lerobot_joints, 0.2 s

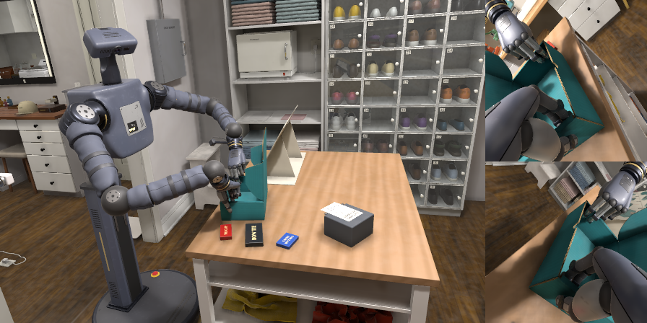R joints 43 27 -45 85 78 -77 -70, 533 -78 892, 16 6 -99, -22 97 2, 4, tips 14 39 124, 23 57 125, 5 57 125, -10 43 56, -22 42 51. L joints 54 56 -75 110 76 -44 -32, 476 155 892, 17 3 -99, -23 97 -1, 4, tips 15 -36 124, 24 -55 125, 6 -55 124, -11 -43 56, -22 -42 51. Torso joints 749. Base. Camera 1027 -1155 1523, -35 87 -36, 94 34 -7
{"right_j1.pos": 43.1, "right_j2.pos": 26.8, "right_j3.pos": -45.4, "right_j4.pos": 85.1, "right_j5.pos": 78.3, "right_j6.pos": -77.1, "right_j7.pos": -69.5, "right_grip.pos": 4, "right_thumb_x.pos": 13.7, "right_thumb_y.pos": 38.5, "right_thumb_z.pos": 124.0, "right_index_x.pos": 23.0, "right_index_y.pos": 57.1, "right_index_z.pos": 125.1, "right_middle_x.pos": 5.3, "right_middle_y.pos": 57.5, "right_middle_z.pos": 124.9, "right_ring_x.pos": -10.3, "right_ring_y.pos": 42.7, "right_ring_z.pos": 56.2, "right_little_x.pos": -21.9, "right_little_y.pos": 41.7, "right_little_z.pos": 50.9, "left_j1.pos": 53.6, "left_j2.pos": 56.2, "left_j3.pos": -74.8, "left_j4.pos": 110.2, "left_j5.pos": 76.1, "left_j6.pos": -44.4, "left_j7.pos": -31.8, "left_grip.pos": 4, "left_thumb_x.pos": 15.0, "left_thumb_y.pos": -36.2, "left_thumb_z.pos": 124.0, "left_index_x.pos": 23.9, "left_index_y.pos": -55.2, "left_index_z.pos": 124.9, "left_middle_x.pos": 6.4, "left_middle_y.pos": -54.8, "left_middle_z.pos": 124.3, "left_ring_x.pos": -10.5, "left_ring_y.pos": -43.2, "left_ring_z.pos": 55.6, "left_little_x.pos": -22.3, "left_little_y.pos": -42.3, "left_little_z.pos": 50.8, "t1.pos": 749.1, "forward.pos": 0.0, "left.pos": 0.0, "turn_left.pos": 0.0}

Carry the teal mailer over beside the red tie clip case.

{"right_j1.pos": 43.1, "right_j2.pos": 26.8, "right_j3.pos": -45.4, "right_j4.pos": 85.1, "right_j5.pos": 78.1, "right_j6.pos": -77.0, "right_j7.pos": -69.6, "right_grip.pos": 0, "right_thumb_x.pos": 14.7, "right_thumb_y.pos": 51.5, "right_thumb_z.pos": 120.0, "right_index_x.pos": 22.0, "right_index_y.pos": 50.0, "right_index_z.pos": 123.1, "right_middle_x.pos": 5.3, "right_middle_y.pos": 50.5, "right_middle_z.pos": 121.9, "right_ring_x.pos": -10.6, "right_ring_y.pos": 42.2, "right_ring_z.pos": 55.9, "right_little_x.pos": -21.5, "right_little_y.pos": 41.7, "right_little_z.pos": 50.9, "left_j1.pos": 53.5, "left_j2.pos": 56.2, "left_j3.pos": -74.8, "left_j4.pos": 110.1, "left_j5.pos": 76.1, "left_j6.pos": -44.3, "left_j7.pos": -31.8, "left_grip.pos": 0, "left_thumb_x.pos": 17.0, "left_thumb_y.pos": -50.2, "left_thumb_z.pos": 120.0, "left_index_x.pos": 22.9, "left_index_y.pos": -50.1, "left_index_z.pos": 122.9, "left_middle_x.pos": 5.4, "left_middle_y.pos": -47.8, "left_middle_z.pos": 121.2, "left_ring_x.pos": -10.7, "left_ring_y.pos": -43.5, "left_ring_z.pos": 55.5, "left_little_x.pos": -21.7, "left_little_y.pos": -41.9, "left_little_z.pos": 51.1, "t1.pos": 749.0, "forward.pos": 0.0, "left.pos": 0.0, "turn_left.pos": 0.0}
